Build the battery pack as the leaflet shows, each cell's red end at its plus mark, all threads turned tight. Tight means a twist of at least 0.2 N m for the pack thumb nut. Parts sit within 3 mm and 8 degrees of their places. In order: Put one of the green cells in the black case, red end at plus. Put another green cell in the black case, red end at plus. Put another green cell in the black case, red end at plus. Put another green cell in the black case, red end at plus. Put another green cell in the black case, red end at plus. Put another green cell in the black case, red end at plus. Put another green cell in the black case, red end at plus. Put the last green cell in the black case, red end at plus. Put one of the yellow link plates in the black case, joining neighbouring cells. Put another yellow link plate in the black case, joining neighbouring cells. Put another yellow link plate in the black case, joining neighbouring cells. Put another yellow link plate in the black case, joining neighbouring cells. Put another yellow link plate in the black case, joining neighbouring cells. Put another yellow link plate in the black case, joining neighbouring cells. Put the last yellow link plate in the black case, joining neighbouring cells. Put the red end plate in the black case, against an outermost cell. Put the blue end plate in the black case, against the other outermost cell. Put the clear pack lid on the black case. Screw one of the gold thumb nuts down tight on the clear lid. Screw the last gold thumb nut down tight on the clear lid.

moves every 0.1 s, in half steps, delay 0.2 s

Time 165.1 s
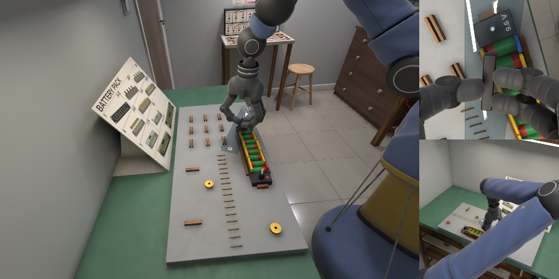C540 R524602391496600502594505466006t500484659i515513660m485513661e585471473

R525496452498464500500
R523498454498466498500e479506486
R518500464500474500500e474520497
R512504477500482500500e475526508
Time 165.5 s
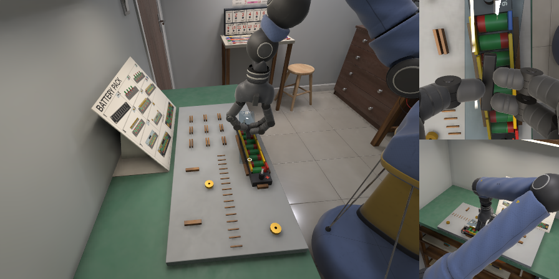C540 R529602381495600500600505493006t500484659i515513660m485513661e583468468

R509502489
R504498496498498500500
hold
hold
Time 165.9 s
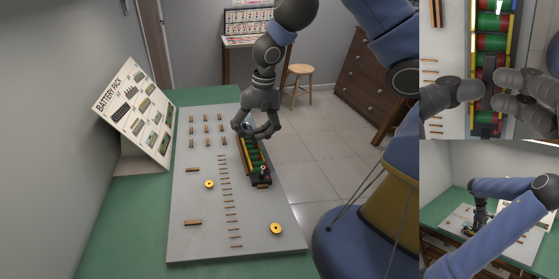C540 R531603376496600500600504507006t500484659i515513660m485513661e579471466

hold
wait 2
Ri500493497m500491495
R502496500
hold
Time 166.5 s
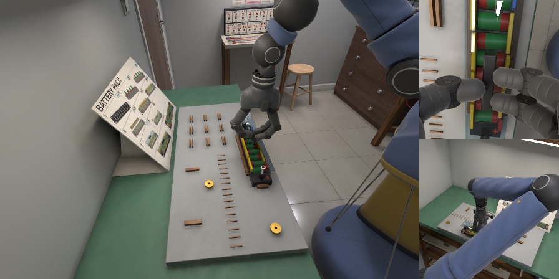C540 R531603375496600499600504507006t500484659i515513660m485513661e579471467

hold
R502498498502500500500
R502500498502500498500
R502502498
R502502500
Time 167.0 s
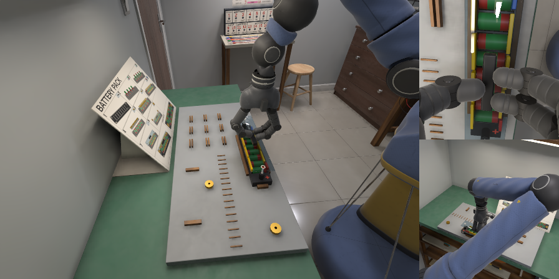C540 R531603375496600500600504507006t500484659i515513660m485513660e579471466

R504504500
R504504498
R502508498
R502510498
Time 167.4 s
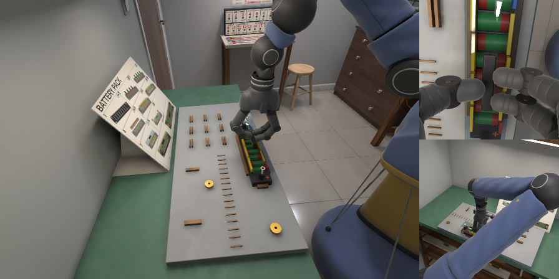C540 R531604376497600500600503507006t500484659i515513660m485513660e578471466

R502510500
R502510500
R504506498
R504504498
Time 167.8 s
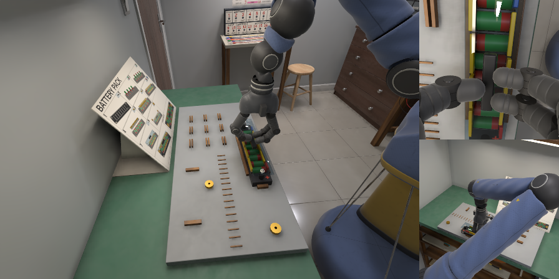C540 R531607375497600500600503507006t500484659i515513660m485513660e576472465

hold
hold
Rt500508495i500495498m500493496
Rt500503499i500498500m500498499
Rt500499500i500501500m500501500
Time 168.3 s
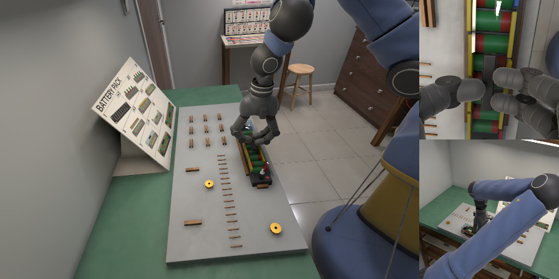C540 R531609375497600500600503507006t500484659i515513660m485513661e576473465

Rt500497500i500502500m500502500
Rt500496500i500504500m500504500
Ri500504500m500505500
hold
Ri500502500
R502494498
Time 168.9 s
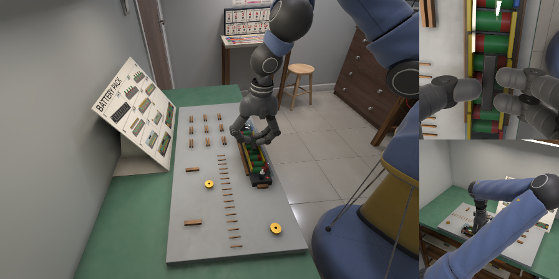C540 R531609375497600500600503507014t500480659i515517660m485517661e576473465

R503482494
R503470486
R505464466500500498500
R505464448500500496500e479496468
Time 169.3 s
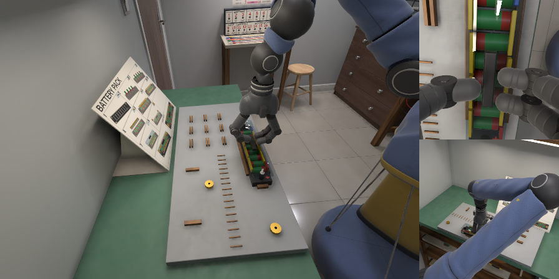C540 R531607375497600500600503507015t500480659i515518660m485518661e576472465

R503470450500500496500e468516479
R501480466500500496500e475516487
R504488484
hold
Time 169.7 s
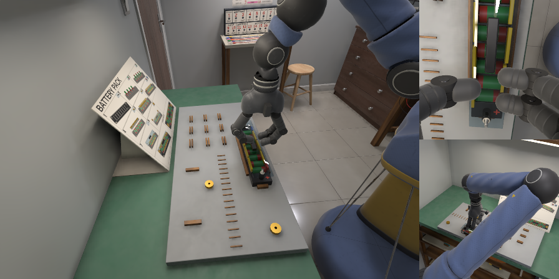C540 R531600365500600500600500507016t500480659i515518660m485518661e573471459

R504496498
hold
hold
Rt500492507i500508507m500508507
Rt500470519i500531518m500530518
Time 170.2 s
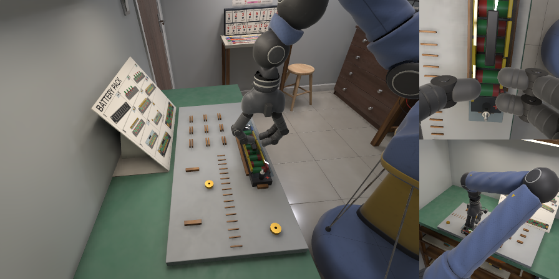C540 R531599364500600500600500507016t500480659i515518660m485518661e573471458

Rt500449520i500550519m500549519
Rt500443511i500558511m500557511
Rt500457501m500541502
Rt500475496
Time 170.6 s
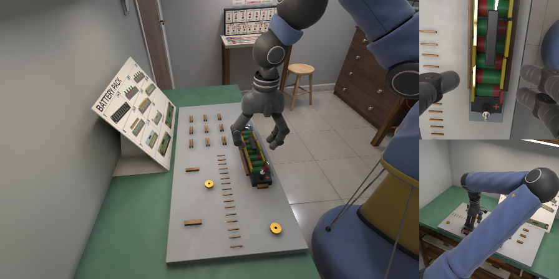C540 R531599364500600500600500507088t500443680i515555680m485554680e573471458

Rt500489497i500512497m500512497
Ri500507498m500507498
hold
R502486498500498500500
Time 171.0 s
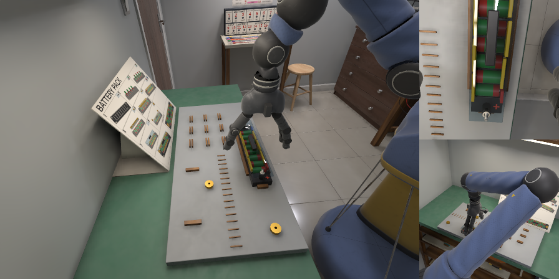C540 R531599364500600500600500507152t500409677i515589678m485588679e573471458

R503474494500496500500
R506464484500486500500
R505464474500474500500t500505500i500496500m500496500e497496490
R504474460500462500500t500512500i500488500m500488500e480508482
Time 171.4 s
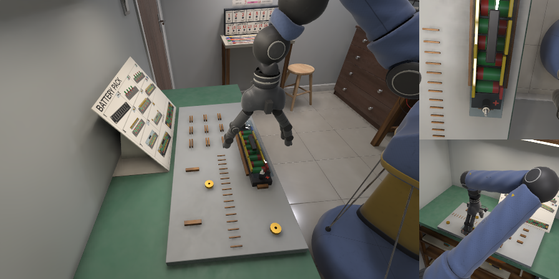C540 R531596363500600500599500510152t500408676i515590678m485590678e574470458

R505490448500450500500t500512500i500488500m500488500e462518474
R506502442500444500500t500510500i500489500m500489500e459516464
R506508440500444500500t500507500i500489500m500489500e453526463
R508510442500444500500t500506500i500489500m500489500e458522460
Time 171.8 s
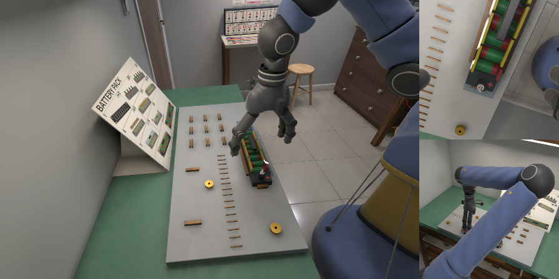C540 R532592354500600500591500541135t500420677i515578678m485578678e571470453

R506512442500444500500t500506500i500489500m500489500e458524462
R506512442500442500500t500507500i500489500m500489500e458524460
R506514442500442500500t500507500i500489500m500489500e464520456
R506512442498444500500t500508500i500488500m500489500e462526460
